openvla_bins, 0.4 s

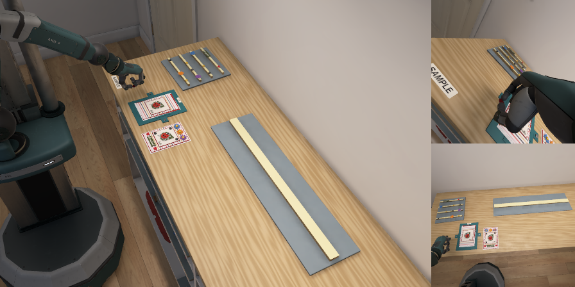R -310 -212 1589, -1 69 73, 82 -41 39, 1, tips 17 34 106, 18 57 108, 7 44 68. Base. Camera 1063, 0 -68 -73

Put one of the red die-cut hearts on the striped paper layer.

128 128 129 128 128 128 1 128 128 128 128 128 128 128 128 128 159 127 120
